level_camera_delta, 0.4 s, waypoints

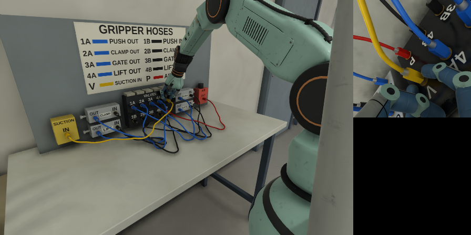R -42 281 961, -29 91 29, -63 -41 66, 32, tips 0 29 102, 20 11 146, -17 11 147. Base. Camera 413, 0 37 93, 100 1 0

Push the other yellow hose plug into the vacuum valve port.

R508500485502505503505t500500500i500500500m494504498 B500500500
